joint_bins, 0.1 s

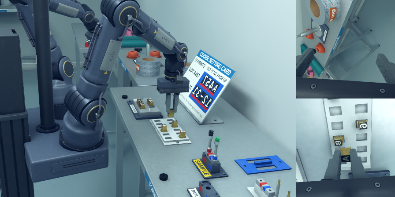R joints -17 15 -9 112 -21 59 -58, 393 -199 80, 0 0 -100, -98 21 0, 15. L joints 40 -27 18 127 -33 29 100, 348 408 208, 58 41 -71, -74 -11 -66, 110. Torso joints 479. Base. Camera -262 -1289 602, 42 83 -36, 90 -44 4

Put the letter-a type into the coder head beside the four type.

120 134 132 126 129 128 140 19 128 128 128 128 128 128 128 255 128 128 128 128
